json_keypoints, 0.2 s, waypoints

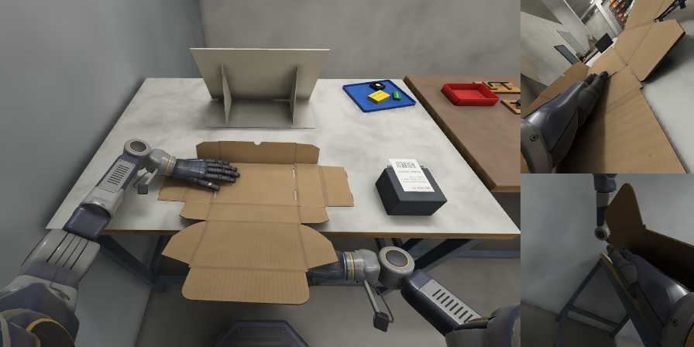R 272 -60 752, 6 68 -73, 7 73 68, 30, tips 56 104 74, 26 143 97, 4 153 102, -18 145 98, -40 121 87. L 542 161 730, 1 -40 -92, 0 92 -40, 29, tips 56 -104 74, 27 -143 97, 5 -153 102, -18 -145 98, -40 -123 85. Base. Head 0 50. Camera 108 0 1326, 64 0 -76, 0 -100 0
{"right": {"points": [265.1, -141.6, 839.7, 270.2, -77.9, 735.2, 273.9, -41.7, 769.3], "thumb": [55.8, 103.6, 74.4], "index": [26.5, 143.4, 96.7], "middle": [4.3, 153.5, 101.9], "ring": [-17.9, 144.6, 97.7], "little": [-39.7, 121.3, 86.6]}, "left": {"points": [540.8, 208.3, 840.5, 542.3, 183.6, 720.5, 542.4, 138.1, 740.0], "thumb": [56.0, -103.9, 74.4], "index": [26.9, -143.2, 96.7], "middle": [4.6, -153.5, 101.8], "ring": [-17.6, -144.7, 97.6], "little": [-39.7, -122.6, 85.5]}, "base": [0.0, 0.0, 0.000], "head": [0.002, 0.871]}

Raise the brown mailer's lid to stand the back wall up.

{"right": {"points": [273.1, -126.2, 871.0, 282.4, -68.5, 763.2, 288.6, -30.9, 795.4], "thumb": [55.9, 103.6, 74.4], "index": [26.3, 143.1, 97.0], "middle": [4.2, 153.4, 102.0], "ring": [-17.0, 145.4, 97.1], "little": [-40.2, 122.1, 85.5]}, "left": {"points": [541.7, 205.2, 834.3, 542.1, 178.8, 716.0, 542.5, 146.3, 728.3], "thumb": [55.9, -104.0, 74.3], "index": [26.9, -138.2, 102.7], "middle": [4.2, -143.6, 111.6], "ring": [-17.6, -142.3, 99.8], "little": [-39.8, -123.2, 85.4]}, "base": [-0.1, 0.0, 0.000]}
